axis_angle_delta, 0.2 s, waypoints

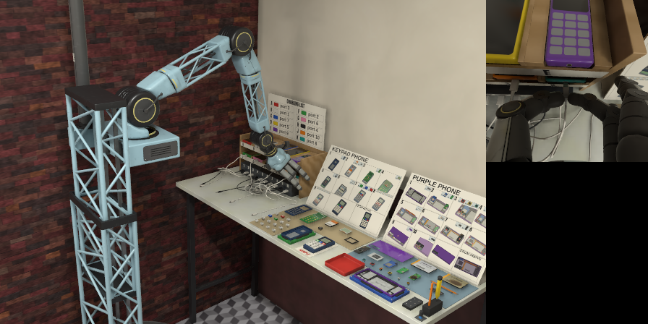R 834 16 103, 61 -2 -79, 2 -100 4, 4, tips 0 -16 158, 30 94 177, 0 11 161, -30 95 177. Camera -784 -1840 1063, 55 76 -34, 81 -58 1

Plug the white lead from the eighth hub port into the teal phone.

position: 0.2 0.0 0.0; gripper: 0.0; thumb: 0.0 0.6 -0.3; index: 0.0 0.0 0.0; middle: 0.0 -0.8 -0.4; ring: 0.0 0.0 0.0
